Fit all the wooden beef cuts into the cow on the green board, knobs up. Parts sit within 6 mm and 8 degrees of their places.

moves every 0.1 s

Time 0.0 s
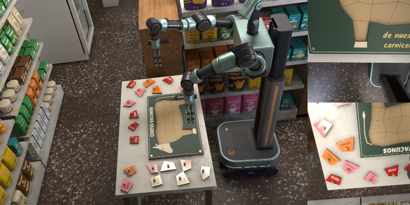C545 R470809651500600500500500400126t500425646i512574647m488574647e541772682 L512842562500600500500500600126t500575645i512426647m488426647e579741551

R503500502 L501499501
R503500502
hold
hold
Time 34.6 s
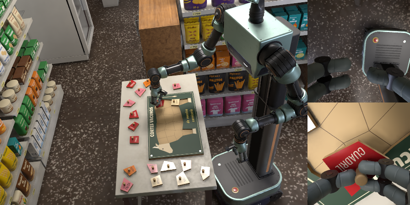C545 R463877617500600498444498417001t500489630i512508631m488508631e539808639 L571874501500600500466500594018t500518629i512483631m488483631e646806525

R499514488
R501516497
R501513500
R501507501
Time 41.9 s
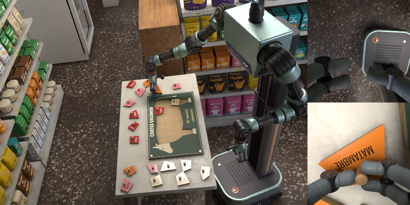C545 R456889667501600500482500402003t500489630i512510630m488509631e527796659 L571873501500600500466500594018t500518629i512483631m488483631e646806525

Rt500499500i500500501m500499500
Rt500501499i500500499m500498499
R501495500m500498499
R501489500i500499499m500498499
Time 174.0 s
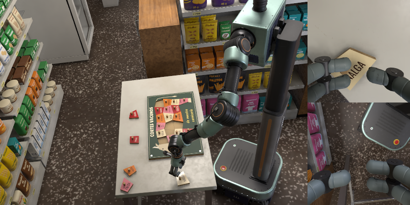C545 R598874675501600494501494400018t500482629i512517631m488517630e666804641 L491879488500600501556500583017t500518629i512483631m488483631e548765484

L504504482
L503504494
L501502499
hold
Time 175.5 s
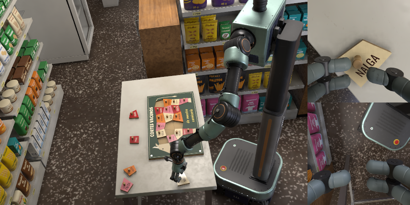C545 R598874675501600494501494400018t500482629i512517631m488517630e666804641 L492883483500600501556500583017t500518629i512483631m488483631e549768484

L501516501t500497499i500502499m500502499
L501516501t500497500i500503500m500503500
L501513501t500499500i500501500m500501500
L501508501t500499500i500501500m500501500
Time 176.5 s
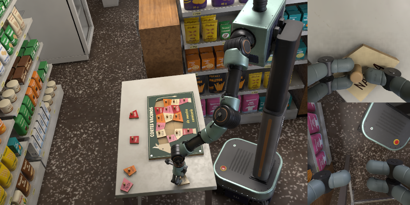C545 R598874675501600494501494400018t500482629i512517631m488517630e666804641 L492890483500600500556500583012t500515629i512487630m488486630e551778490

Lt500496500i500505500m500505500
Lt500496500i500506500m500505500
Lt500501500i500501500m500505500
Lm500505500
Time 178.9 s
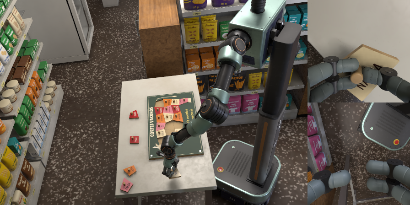C545 R598874670500600494494494400018t500482629i512517631m488517630e662804631 L477875486499600499561501579002t500511630i512492631m488492631e530760481

L495504497 B520557441
B521559439
B520556441
B518550446
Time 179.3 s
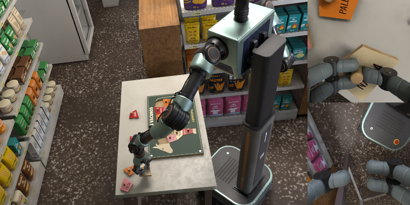C545 R588873655500600495476495403018t500482629i512517631m488517630e647804606 L438878494500600500574500567002t500511630i512492631m488492631e491760481

B515541455
B510529468
B505515484
hold
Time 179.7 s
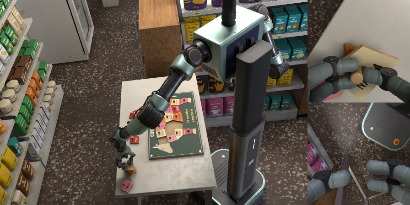C545 R583874649500600494467494406018t500482629i512517631m488517630e637804594 L418878504501600499580500560002t500511630i512492631m488492631e469759485

hold
hold
hold
hold
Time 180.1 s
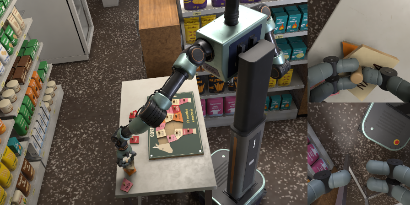C545 R585874649499600494467494406018t500482629i512517631m488517630e637804594 L420876505500600499581501559002t500511630i512492631m488492631e469760485

hold
hold
hold
hold
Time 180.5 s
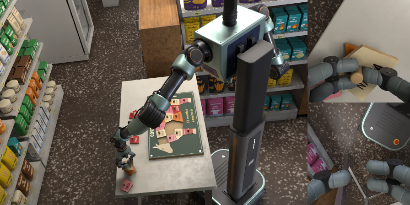C545 R584874649499600494467494406018t500482629i512517631m488517630e637804594 L419877504500600500580500559002t500511630i512492631m488492631e469760485

L503497504
L503497509
L506498521
L511499534501500501500
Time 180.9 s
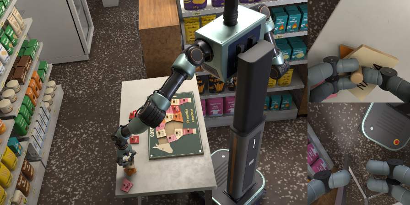C545 R584874649499600494467494406018t500482629i512517631m488517630e637804594 L420876508500600499580500559002t500511630i512492631m488492631e469760485

L515499545
L517498549501500501500
L517498553
L517499551501500501500
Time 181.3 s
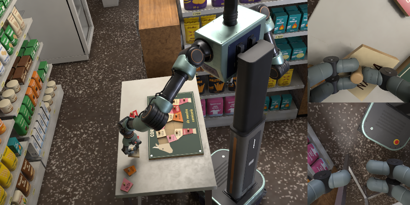C545 R584874649499600494467494406018t500482629i512517631m488517630e637804594 L427876528499600501580501559002t500511630i512492631m488492631e473766486

L517499553
L517499552501500501500
L516499552501500501500
L517499552501499501500
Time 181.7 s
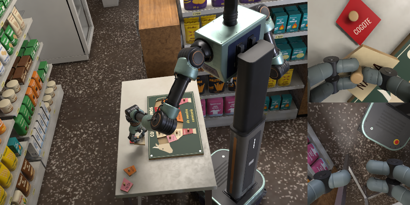C545 R584874649499600494467494406018t500482629i512517631m488517630e637804594 L435876549497600502580501559002t500511630i512492631m488492631e481783492

L517499552501500501500
L517499552501500501500
L517499552501500501500
L517499552501500501500
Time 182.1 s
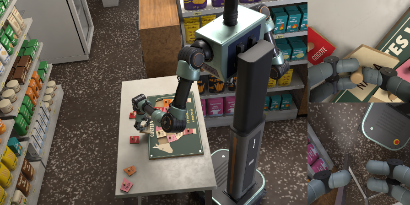C545 R584874649499600494467494406018t500482629i512517631m488517630e637804594 L442876571496600504580501560002t500511630i512492631m488492631e492800507

L517499552501500501500
L517499552501500501500
L517499552501500501500
L516499551501500501500
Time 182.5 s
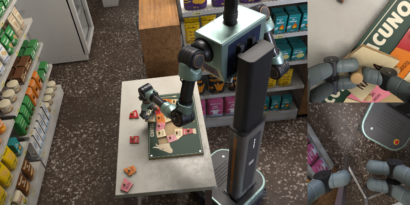C545 R584874649499600494467494406018t500482629i512517631m488517630e637804594 L450876592495600505580501560002t500511630i512492631m488492631e503811528

L516499551501500501500
L516500550501500501500
R500499499 L517500550501500501500
L516499549501500502500
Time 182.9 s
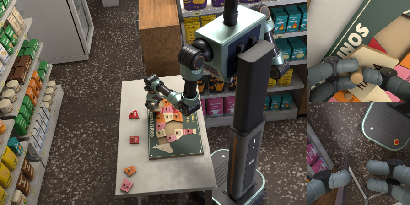C545 R584874649499600494467494406018t500482629i512517631m488517630e637804594 L457876614494600506580502560002t500511630i512492631m488492631e512814550

L514499544
L512499537501500501500
L508500522
L504502509501500500500
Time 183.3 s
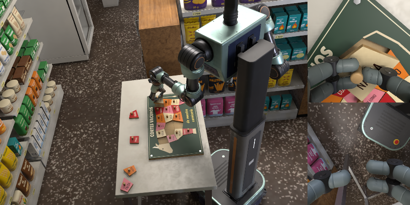C545 R584874649499600494467494406018t500482629i512517631m488517630e637804593 L463876629492599507580502560002t500511630i512492631m488492631e517812563

L501502502
L501501500
hold
L501500499
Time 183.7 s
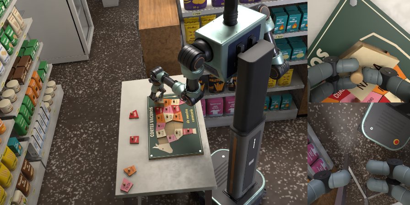C545 R584874649499600494467494406018t500482629i512517631m488517630e637804594 L463877630492599507580502560002t500511630i512492631m488492631e517812564

hold
hold
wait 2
L500499498
hold
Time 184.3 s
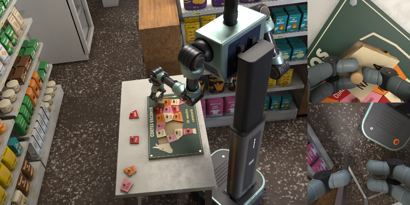C545 R584874649499600494467494406018t500482629i512517631m488517630e637804594 L463878630492599507580502560002t500511630i512492631m488492631e517812564

L500499498
hold
hold
hold
L499502499
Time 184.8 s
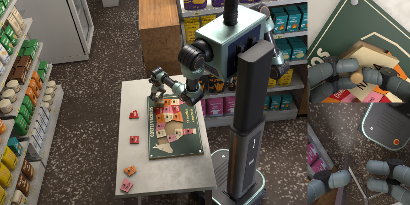C545 R584874649499600494467494406018t500482629i512517631m488517630e637804594 L463878630492599507580502560002t500511630i512492631m488492631e517812563

L499504499501499500500
L499507499
L499509499
L499508499
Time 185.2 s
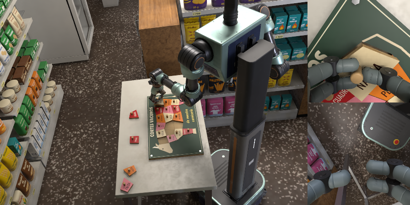C545 R584874649499600494467494406018t500482629i512517631m488517630e637804594 L462881630492599508580501561002t500511630i512492631m488492631e516812563

L500505499
L501502499
L501500499
hold
hold
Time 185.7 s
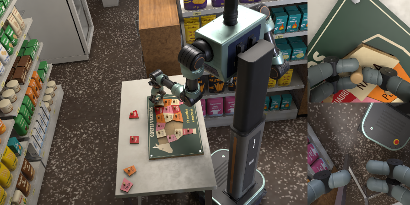C545 R584874649499600494467494406018t500482629i512517631m488517630e637804594 L462882630492599508580501561002t500511630i512492631m488492631e515812563

L501503499
L501506500499500500500
L501506500
hold
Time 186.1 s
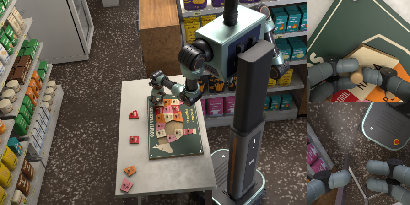C545 R584874649499600494467494406018t500482629i512517631m488517630e637804594 L462885630492599507580502561002t500511630i512492631m488492631e515812564

L501501498
L502500498
L502501498499500499500
L501502499498500497500
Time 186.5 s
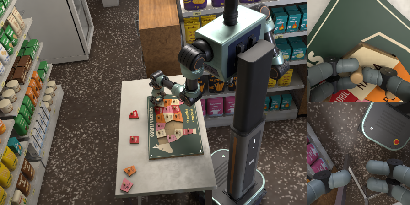C545 R584874649499600494467494406018t500482629i512517631m488517630e637804594 L463885629493600506580502561002t500511630i512492631m488492631e515812564

L499503500496500495500
L499503501496500495500
L499503500496500495500
L500503499497500496500
